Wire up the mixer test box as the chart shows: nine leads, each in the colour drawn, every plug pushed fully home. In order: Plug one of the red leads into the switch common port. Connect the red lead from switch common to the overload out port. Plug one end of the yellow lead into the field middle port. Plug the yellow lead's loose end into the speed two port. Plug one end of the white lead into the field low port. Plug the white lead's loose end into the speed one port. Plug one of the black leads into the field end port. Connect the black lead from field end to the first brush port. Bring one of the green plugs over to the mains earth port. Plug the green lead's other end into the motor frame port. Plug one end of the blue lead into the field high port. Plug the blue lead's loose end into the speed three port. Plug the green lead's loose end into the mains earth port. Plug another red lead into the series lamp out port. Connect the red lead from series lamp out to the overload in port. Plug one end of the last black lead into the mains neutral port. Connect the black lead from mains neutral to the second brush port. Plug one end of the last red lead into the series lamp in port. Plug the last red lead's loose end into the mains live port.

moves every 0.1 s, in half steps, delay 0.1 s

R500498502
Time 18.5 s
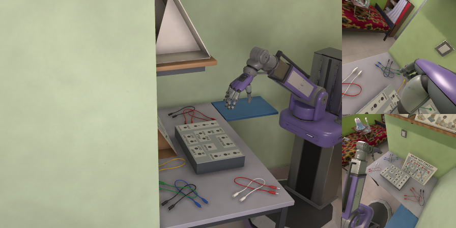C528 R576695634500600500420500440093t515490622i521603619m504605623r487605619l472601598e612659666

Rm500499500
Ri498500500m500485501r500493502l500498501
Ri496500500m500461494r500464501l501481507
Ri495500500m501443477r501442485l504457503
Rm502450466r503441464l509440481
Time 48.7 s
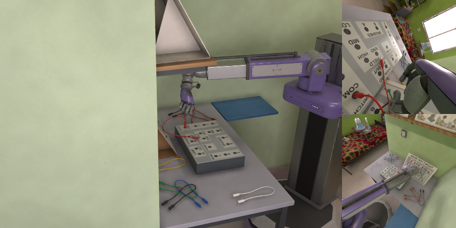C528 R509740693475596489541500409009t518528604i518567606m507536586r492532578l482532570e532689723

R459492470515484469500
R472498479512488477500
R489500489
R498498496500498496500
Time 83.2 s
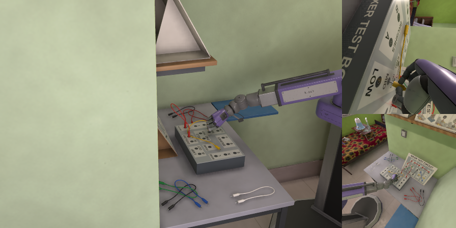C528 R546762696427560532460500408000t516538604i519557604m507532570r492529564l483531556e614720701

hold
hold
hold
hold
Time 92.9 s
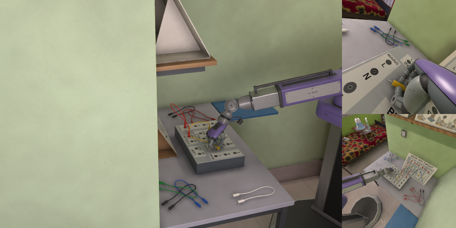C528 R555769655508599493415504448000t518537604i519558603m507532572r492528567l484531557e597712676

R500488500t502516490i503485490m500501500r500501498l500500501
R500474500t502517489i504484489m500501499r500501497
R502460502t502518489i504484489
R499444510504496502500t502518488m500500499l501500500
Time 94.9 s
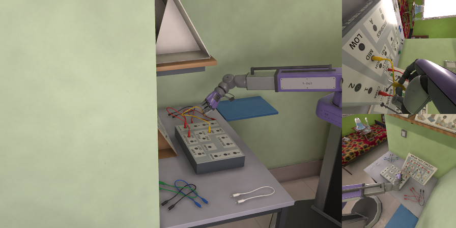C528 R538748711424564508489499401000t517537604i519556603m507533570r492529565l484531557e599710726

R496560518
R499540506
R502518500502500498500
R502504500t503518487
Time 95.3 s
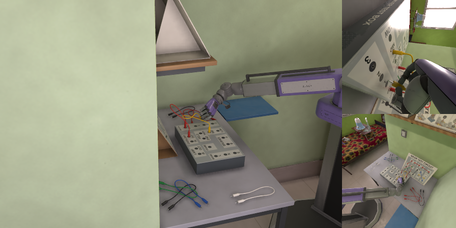C528 R537759714420560504494499400000t517537604i519556603m507533570r492529565l484531557e598719730

hold
hold
hold
hold
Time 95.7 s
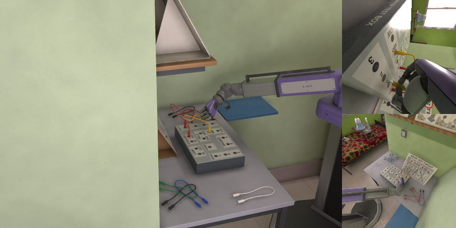C528 R537759715420560505494500400000t517537604i519556603m507533570r492529565l484531557e598719730

hold
R500504498
R500510496
R500512496
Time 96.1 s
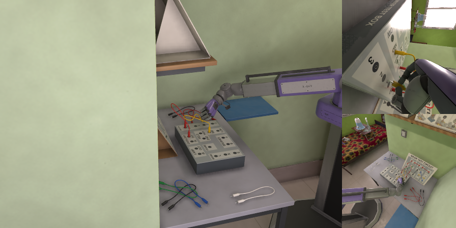C528 R537760714420560505494500400000t517537604i519556603m507533570r492529565l484531557e598720729

R500510498
R500508500
R502506500
R504504500
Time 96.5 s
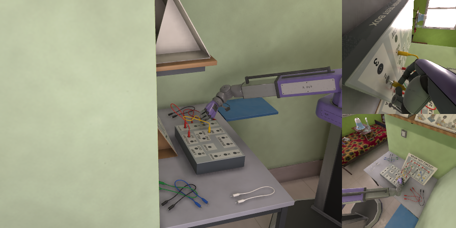C528 R537762714421560505494500400000t517537604i519556603m507533570r492529565l484531557e598722729

R508500501
R510498501i504485490
R512500501
R514502501t504518486i503485490
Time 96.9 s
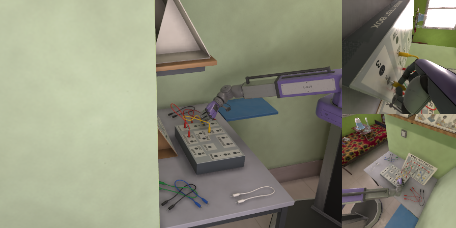C528 R538762714421561505494500400000t516538604i519556603m507533570r492529565l484531557e599722730

R514502501
R514504501
R512506501
R510504501
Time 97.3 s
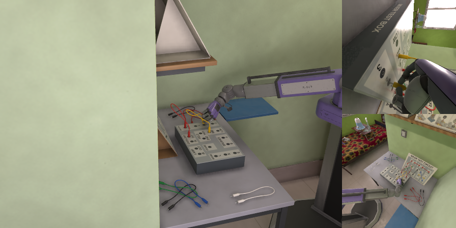C528 R541762715420560505494500400000t516538604i520557603m507533570r492529565l484531557e601722730

hold
hold
hold
R502504500
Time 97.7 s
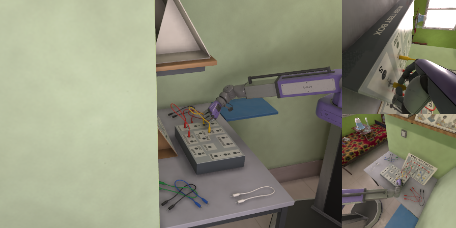C528 R541762715420560505494500400000t516538604i520557603m507533570r492529565l484531557e602722730

R504508500
R504510500
R504510500
R502512498
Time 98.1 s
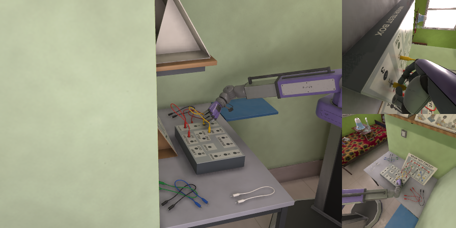C528 R542763715420560505494500400000t517538604i520557603m507533570r492529565l484531557e602723730

R500514498t503518487i503483487l500500501
R500514500
R498514500
R498514500
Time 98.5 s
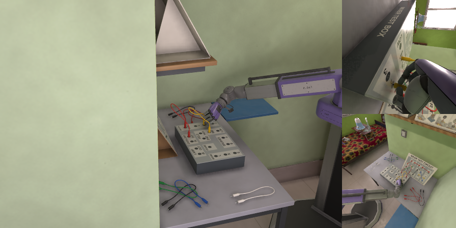C528 R542765715420560505494500400000t515538604i520557604m507533570r492529565l483531557e602724730

hold
hold
hold
R498506500
R498508498
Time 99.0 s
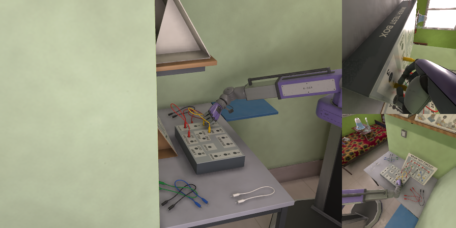C528 R542766715420560505494500400000t515538604i520557604m507533570r492529565l483531557e602724730

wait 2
R498504500t505516490i503485489m500500501r500500499l500500501
R498502500t504507495i501494495m500501507r499500504l500500506
R498500500t503495499i499506500m500501513r499501506l500501510
R500498498t502491501i498510502m499503513r499502508l500501508
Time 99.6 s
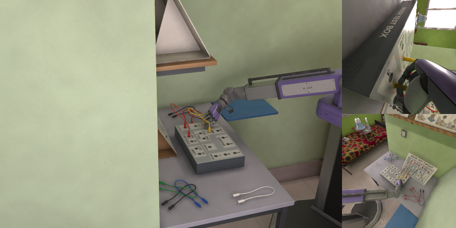C528 R542766715421561505494500400000t515538603i519558603m507533574r492529568l483531560e602724730

R514486497t502491502i498511503m499501507r500502507
R532470497t501493502i499506502m500501503r500500505
R549456497t501497500m500501503r500501503l500501502
R553448495t500502499i500498499r500500502l500501505
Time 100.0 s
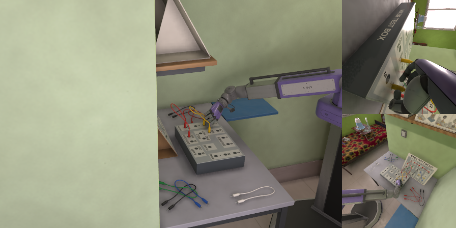C528 R546762715420560505494500400008t518528605i518568606m506535585r492531577l482532566e608720729

R538444498m500501501
R518440500t500506498i501494498m500500498r500499498l500500501
R504428496t500499500i500499500m500501500r500500499l500500501
R501414486t500502499i500497499m500500499r500500498l500499500
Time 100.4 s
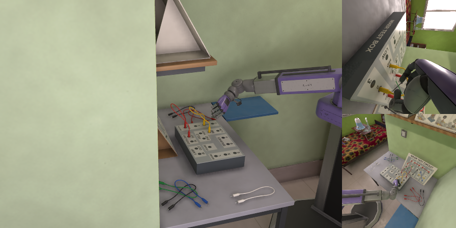C528 R553750714421561505494500400003t518532603i518564604m506536585r492531578l482532569e613709728

R497414453t500499501i500501501m500501502r500500501l500500502
R490426419500504500500
R489446392499524492500
R490466380498544484500t500499500
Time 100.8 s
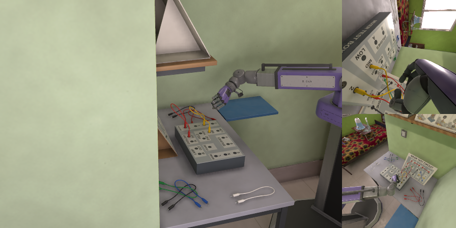C528 R551734703422562507491500400005t518531604i518565605m506536587r492531579l482532570e614695714

R497480373494556479500r500500499
R501486371492560479500
R505490372490560481500
R507492372490560483500
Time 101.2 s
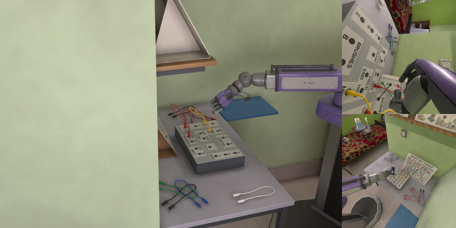C528 R551731679440573532454501411005t518531604i518565605m506537587r492531579l482532571e617689682

R511496372488560483500
R515498375486560484500
R520500383483558488500
R523502390481560490500
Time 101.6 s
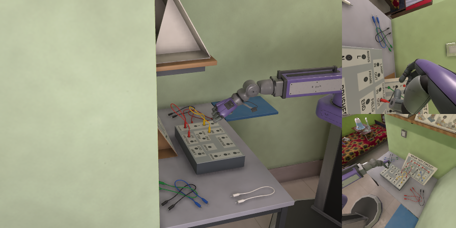C528 R555730654466582545422502438005t518531604i518565605m506537587r492531579l482532571e616685652

R527506394479560490500
R527508398479560490500
R528510402479560492500
R528512406478560496500
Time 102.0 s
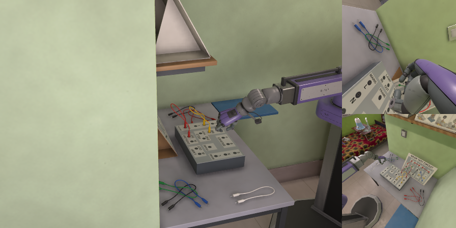C528 R561732632491590542403501475005t518531604i518565605m506537587r492531579l482532571e615684628

R529514415478558498500
R529516417476558500500
R530518421476558502500
R530520425477558504500
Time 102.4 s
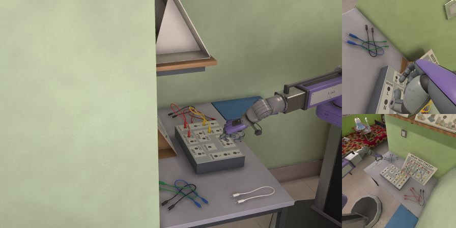C528 R568736611507597525402501521005t518531604i518565605m506537587r492531579l482532571e614686610

R530524427479560506500
R527526430479560508500
R527530434479558510500
R527534436481558512500
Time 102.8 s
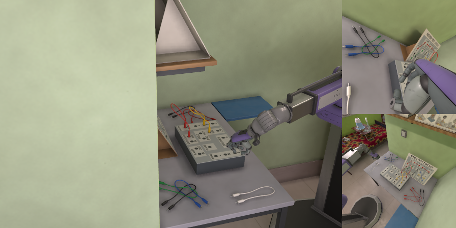C528 R574742596508599507420502560005t518531604i518565605m506537587r492531579l482532571e615690594

R525540438482558514500
R524548440484558516500
R522562444486556517500
R521576450490548515500
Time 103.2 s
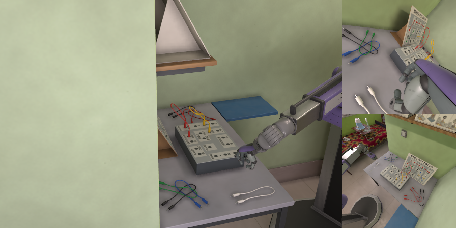C528 R578750584498600496445503584005t518531604i518565605m506537587r492531579l482532571e616699580

R514586461493530507500
R511588475
R505578488498502500500
R504560496
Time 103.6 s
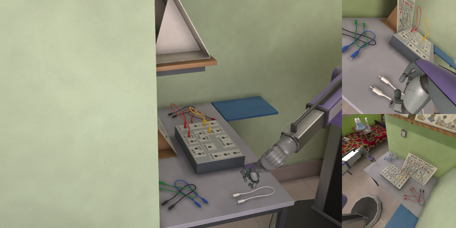C528 R581768576492599493462503592005t518531604i518565605m506537587r492531579l482532571e616714573

R502532502
R502510502
hold
hold
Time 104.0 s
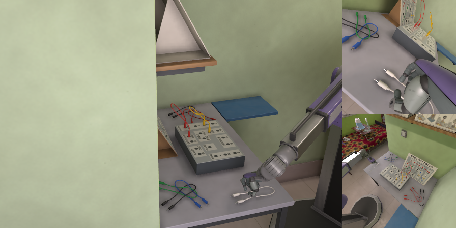C528 R581775576492599493461504592005t518531604i518565605m506537587r492531579l482532571e616718573

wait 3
R500496504
hold
R500498504
hold
hold
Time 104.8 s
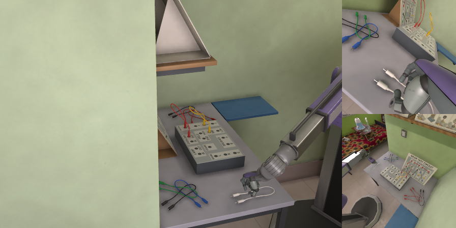C528 R581774576492599493461504592005t518531604i518565605m506537587r492531579l482532571e616718573

hold
R492510499
R480522496
R471532491500502500500
R469534491
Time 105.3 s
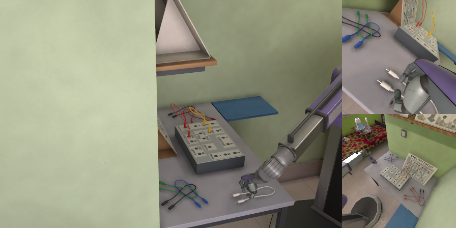C528 R578779575492599493462504592005t518531604i518565605m506537587r492531579l482532571e613721572

R477536494
R488534499
R498526502
R502514502
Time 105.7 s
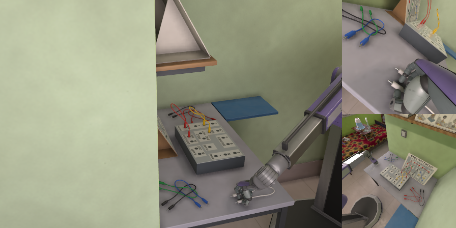C528 R574786574492599493462503592005t518531604i518565605m506537587r492531579l482532571e609728570

R502506502
Ri499501501
Rt500502500i500499501
Rt500505500i500496500
hold
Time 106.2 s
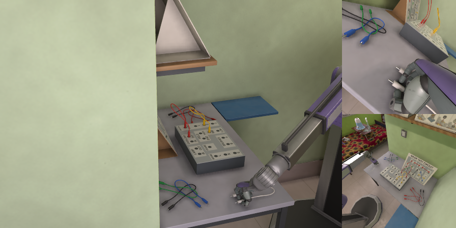C528 R574786574492599493462503592004t518532604i519563604m506537587r492531579l482532571e610728570

Ri500497500
Rt500502500i501497500
Rt500499500i500501501
Rt500500499i500499500m500499499r500500498l500500499
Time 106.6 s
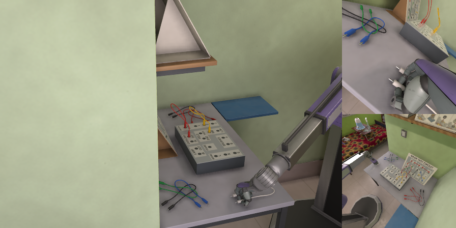C528 R575786574492599493462504592000t518535603i519559603m506537587r492531579l482532571e610728570

Rt500503499i500497499m500498496r500499496l501499497
Rt500505498i500496498r500499496l502499496
Rm500498496r500499496l502500496
Rt500505498i501494498m500498496r500499496l502500496
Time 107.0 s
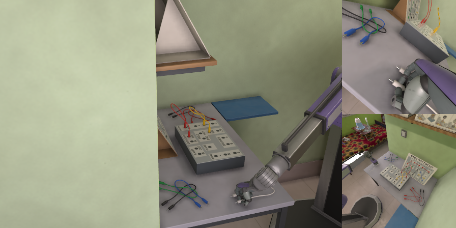C528 R575786574492599493462504592000t518536603i519558603m507535584r492530575l483531567e610728570

Rm500498496r500499496l501499496
Rm500499496r500499496l501499496
Rm500499496r500499496l501499496
Rm500499496r500499496
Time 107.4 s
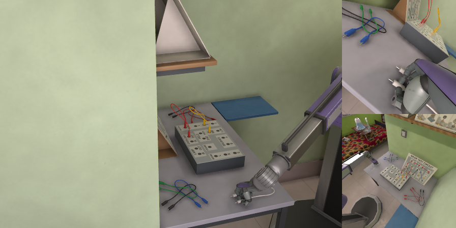C528 R575786574492599493462504592000t518537603i519558603m507533579r492529571l484530562e610728570

Rm500499496r500499496l500500498
Rm500499496r500499496
hold
R500496502t501509495i502490495m500501498r500501498l500501500
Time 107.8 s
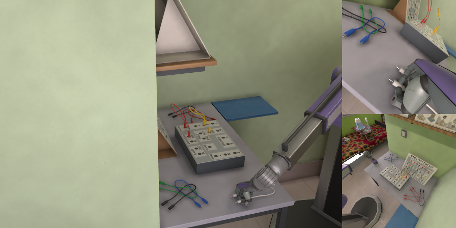C528 R575786574492599493462503592000t518537603i519558603m507532573r492528567l483530558e610728570

R500488502t502515491i503485490
R500474502t502516490i503484489m500501498r500501498l500501500
R502456502t502518489i503484488r500500497
R502436502500492498500m500500498l501500499
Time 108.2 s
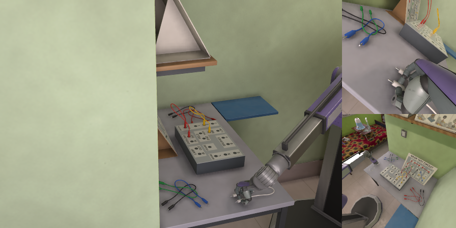C528 R574782574492599493462504592000t517537604i520556603m507533571r492529566l483531558e610724571

R502418504502480496500t503519488
R499408506505464492500r499500498
R499408508507452491500
R501416508509442489500
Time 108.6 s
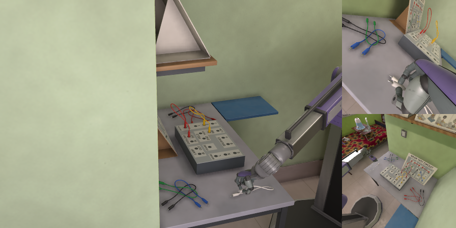C528 R575767575497600494446503584000t517537604i520556603m507533570r492529564l483531556e612709574

R501424508511440491500
R501432506511438491500
R501438506513440493500
R503444506513440493500
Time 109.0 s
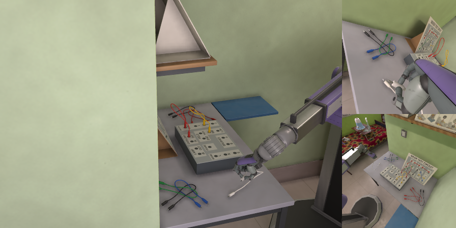C528 R575752576505600503416503555000t517537604i520556603m507533570r492529564l483531556e616696581

R503444506513440495500
R503446506514438497500
R503448506514440499500
R505450507514440499500
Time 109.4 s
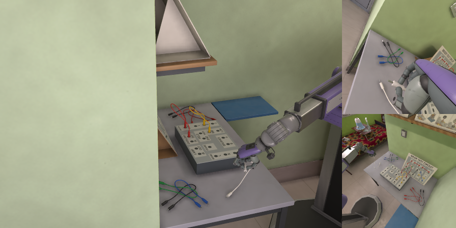C528 R576739577503599517400502509000t517537604i520556603m507533570r492529564l483531556e620687587

R505448507514440501500
R505448509514440503500
R505448509514440505500
R505448509514440505500
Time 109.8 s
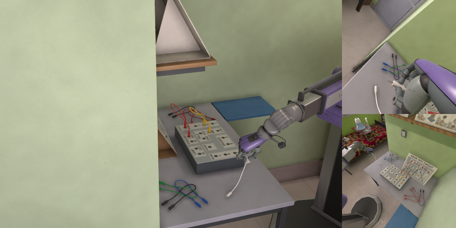C528 R576729579492596526406501467000t517537604i520556603m507533570r492529564l483531556e624679595

R505446509511440507500t504519487i503485490
R507446509511440509500
R507444511509438509500
R507440513509438511500
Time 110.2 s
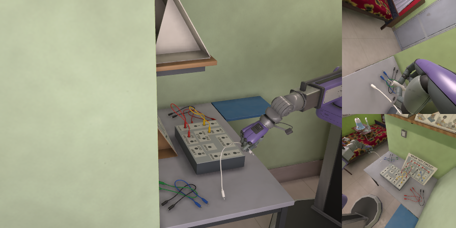C528 R577717580475593527428501430000t517537604i519556603m507533570r492529564l483531556e627671604

R505434513509440513500
R507424513507442513500
R507412515505442513500
R506398517503452510500
